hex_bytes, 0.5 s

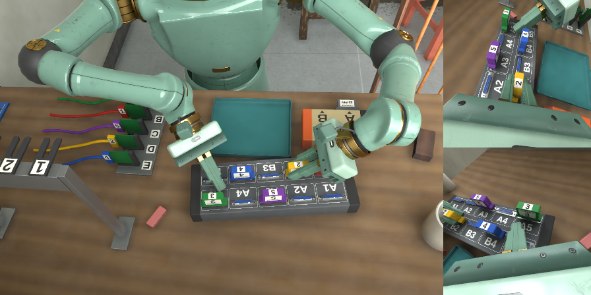R -77 667 343, 41 60 -68, -86 1 -51, 0. L 79 659 364, -74 68 -2, -2 1 100, 14. Camera 724, -9 83 54, 99 11 0

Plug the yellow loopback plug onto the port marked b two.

8017FC803800800800FF788F81977D7FD7F37FCB94
